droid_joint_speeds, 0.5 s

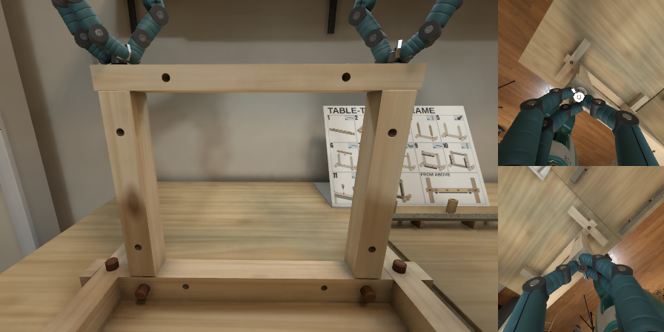R joints 155 52 -138 94 145 -69 172, 466 -161 327, -1 0 -100, -71 -70 0, 4, tips 0 -12 145, 12 6 146, -12 13 147. L joints 113 58 -71 93 110 -101 -171, 467 141 326, 0 0 -100, 59 -81 0, 2, tips 0 10 145, 12 -16 147, -12 -2 145. Torso joints 468. Base. Head 0 15. Camera 201 0 265, 96 0 -27, 0 -100 0

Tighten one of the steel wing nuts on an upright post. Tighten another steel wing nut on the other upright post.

[-0.14, 0.13, 0.32, -0.06, -0.20, -0.21, -0.25, 0.79, 0.000, -0.040, 0.005, 0.000, 0.038, 0.004, 0.000, 0.037, 0.005, 0.10, -0.01, -0.04, -0.08, 0.06, -0.04, 0.20, 0.80, 0.000, 0.038, 0.005, 0.000, -0.035, 0.005, 0.000, -0.045, 0.006, 0.000, 0.000, 0.000, 0.000, 0.00, 0.00]
